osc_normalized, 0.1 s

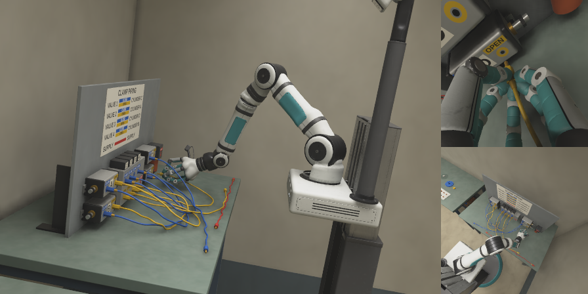R 665 -253 46, 88 -1 -48, -48 0 -88, 5, tips 0 -19 142, 11 -4 146, 6 4 143, -5 4 143, -11 -3 146. Base. Camera 285 1620 565, 9 -98 -19, -98 -12 15

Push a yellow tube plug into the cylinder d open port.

[0.000, 0.000, 0.000, 0.000, 0.000, 0.000, 0.66, 0.000, 0.000, 0.000, 0.000, 0.000, 0.000, 0.000, 0.000, 0.000, 0.000, 0.000, 0.000, 0.000, 0.000, 0.000, 0.000, 0.000, 0.000]
